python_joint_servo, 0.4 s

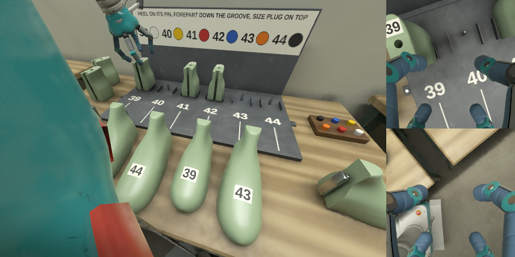R joints 81 89 -86 136 -107 67 29, 383 -325 225, 31 -1 -95, -72 -66 -23, 65, tips 0 -40 123, 39 0 123, 0 39 123, -39 0 123. L joints 84 120 -116 120 -102 39 -7, 313 579 172, 34 10 -94, 84 -49 25, 68, tips 0 41 123, 41 0 123, 0 -40 123, -41 0 123. Torso joints 512. Base. Head 51 43. Camera 128 64 311, 46 57 -68, 78 -63 0
right.servo_j([1.407, 1.545, -1.500, 2.382, -1.865, 1.164, 0.513])
right.gripper.move(0.065)
right.move_thumb(0.000, -0.040, 0.123)
right.move_index(0.039, 0.000, 0.123)
right.move_middle(0.000, 0.039, 0.123)
right.move_ring(-0.039, 0.000, 0.123)
left.servo_j([1.465, 2.091, -2.032, 2.093, -1.788, 0.678, -0.114])
left.gripper.move(0.068)
left.move_thumb(0.000, 0.041, 0.123)
left.move_index(0.041, 0.000, 0.123)
left.move_middle(0.000, -0.040, 0.123)
left.move_ring(-0.041, 0.000, 0.123)
torso.move(0.512)
base.move(0.000, 0.000, 0.000)
head.move(0.890, 0.749)

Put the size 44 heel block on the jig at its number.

right.gripper.move(0.066)
right.move_thumb(0.000, -0.039, 0.123)
right.move_index(0.040, 0.000, 0.123)
right.move_middle(0.000, 0.040, 0.123)
right.move_ring(-0.040, 0.000, 0.123)
left.servo_j([1.442, 2.052, -2.023, 1.841, -1.498, 0.644, -0.449])
left.move_middle(0.000, -0.041, 0.123)
base.move(0.001, 0.000, 0.000)
